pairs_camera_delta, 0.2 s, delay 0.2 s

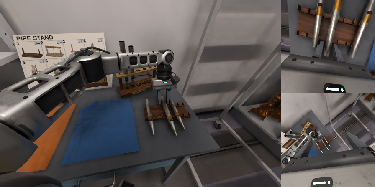R 223 -227 137, 17 28 94, 95 19 -23, 110. L 114 39 496, 7 91 41, -99 10 -4, 30. Base. Camera 1193, 0 -77 -64

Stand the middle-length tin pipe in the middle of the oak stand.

R: position x=+0 y=+0 z=+0 | L: position x=+0 y=+0 z=+1 rotation rx=+0.0 ry=-0.4 rz=-0.3 grip=-14 | base forward=+0 left=+0 turn_left=+0.0
